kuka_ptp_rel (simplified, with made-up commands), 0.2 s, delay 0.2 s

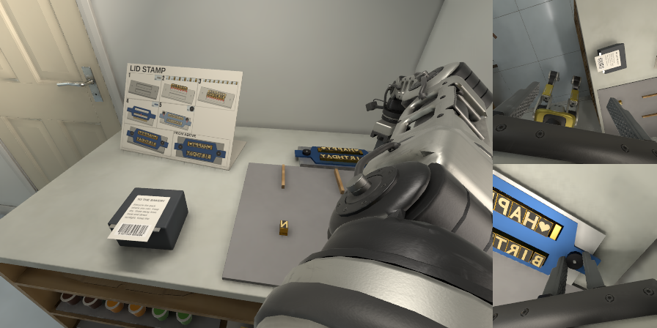R joints 33 99 -85 28 -39 75 122, 88 -798 897, 1 0 -100, -33 -94 0, 25. L joints 150 -12 -130 44 -16 106 -135, 402 -42 1276, 0 0 -100, 0 -100 0, 110. Torso joints 388. Base. Head -55 35. Camera 91 -72 1278, 47 -67 -58, -82 -58 0

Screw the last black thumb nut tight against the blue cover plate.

R: PTP_REL {A1 -0.25, A2 0.05, A3 0.12, A4 0.12, A5 0.10, A6 -0.10, A7 2.01}
R: GRIP(12.8)
